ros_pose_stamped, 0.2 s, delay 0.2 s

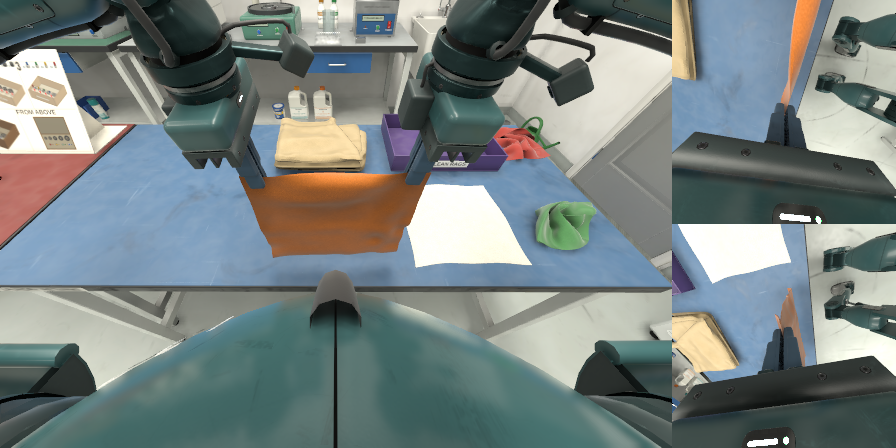R 351 -108 270, 14 5 -99, -99 -1 -14, 3. L 346 109 267, 15 -6 -99, -99 0 -15, 3. Base. Head 0 52. Camera 105 0 467, 62 0 -78, 0 -100 0
right_pose: {position: {x: 0.3509, y: -0.1081, z: 0.2699}, orientation: {x: -0.709, y: 0.701, z: -0.031, w: 0.068}}
right_gripper: {position: 0.0027}
left_pose: {position: {x: 0.3463, y: 0.1091, z: 0.2675}, orientation: {x: -0.704, y: 0.706, z: -0.072, w: 0.032}}
left_gripper: {position: 0.0026}
base: {forward: 0.0000, left: 0.0000, turn_left: 0.000}
head: {pan: -0.001, tilt: 0.900}

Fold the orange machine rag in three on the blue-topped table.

right_pose: {position: {x: 0.3100, y: -0.1082, z: 0.2630}, orientation: {x: -0.709, y: 0.705, z: 0.033, w: 0.004}}
right_gripper: {position: 0.0028}
left_pose: {position: {x: 0.3054, y: 0.1091, z: 0.2601}, orientation: {x: -0.707, y: 0.706, z: -0.008, w: -0.029}}
left_gripper: {position: 0.0032}
base: {forward: 0.0000, left: -0.0001, turn_left: 0.000}
head: {pan: -0.004, tilt: 0.899}
